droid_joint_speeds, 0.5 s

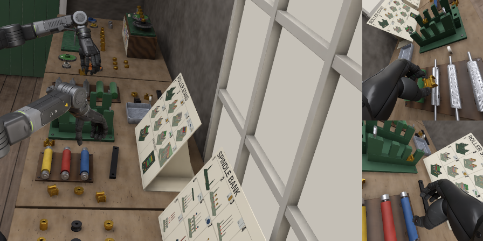R joints 138 71 -113 114 100 -58 7, 499 -272 110, 0 0 -100, 82 57 0, 51, tips 15 14 125, 21 80 126, 4 80 125, -12 80 122, -28 82 109. L joints 104 46 -69 53 112 -92 -64, 621 335 110, 1 -1 -100, -25 97 -1, 27, tips 18 -33 126, 23 -67 127, 4 -84 125, -12 -85 122, -27 -87 109. Torso joints 144. Base. Camera 158 -1633 918, 40 80 -45, 92 -37 15

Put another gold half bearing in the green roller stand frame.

[0.00, 0.00, 0.00, -0.01, 0.00, 0.00, 0.00, 0.47, 0.000, 0.000, 0.000, 0.000, 0.000, 0.000, 0.000, 0.000, 0.000, 0.000, 0.000, 0.000, 0.000, 0.000, 0.000, 0.00, -0.01, 0.00, -0.01, 0.00, 0.00, 0.00, 0.87, 0.000, 0.000, 0.000, 0.000, 0.000, 0.000, 0.000, 0.000, 0.000, 0.000, 0.000, 0.000, 0.000, 0.000, 0.000, 0.000, 0.022, 0.016, -0.246]
